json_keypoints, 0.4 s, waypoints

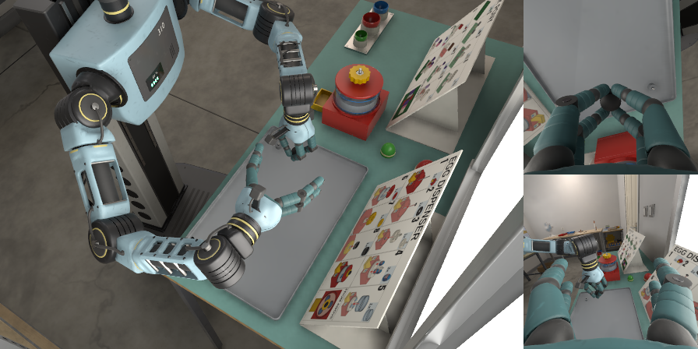R 532 -244 330, 21 98 -7, 97 -21 -13, 112, tips 19 -66 131, 19 66 131, -19 66 131, -19 -66 131. L 485 -39 108, 0 0 -100, -85 53 0, 1, tips 19 8 130, 19 -9 131, -19 -9 131, -19 9 131. Base. Camera 704 -698 1061, -25 49 -83, 94 34 -7
{"right": {"points": [507.0, -361.5, 338.5, 468.1, -230.3, 338.6, 595.6, -258.5, 322.0], "thumb": [18.6, -65.9, 131.2], "index": [18.6, 65.7, 131.2], "middle": [-18.6, 65.7, 131.2], "ring": [-18.6, -65.7, 131.2]}, "left": {"points": [485.4, -38.3, 227.9, 475.9, -33.1, 107.9, 494.0, -44.3, 107.9], "thumb": [18.9, 8.1, 130.4], "index": [18.6, -9.3, 130.6], "middle": [-18.6, -9.0, 130.6], "ring": [-18.6, 8.8, 130.7]}, "base": [0.0, 0.0, 0.000]}

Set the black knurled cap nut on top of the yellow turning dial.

{"right": {"points": [507.0, -361.1, 338.7, 468.1, -229.9, 338.6, 595.7, -258.2, 322.0]}, "left": {"points": [507.3, 35.7, 313.3, 497.0, 35.9, 193.3, 517.0, 36.2, 193.3], "thumb": [18.6, 4.9, 128.6], "index": [18.6, -2.4, 127.8], "middle": [-18.6, -1.7, 127.9], "ring": [-18.6, 1.4, 128.1]}, "base": [0.0, -0.1, 0.000]}
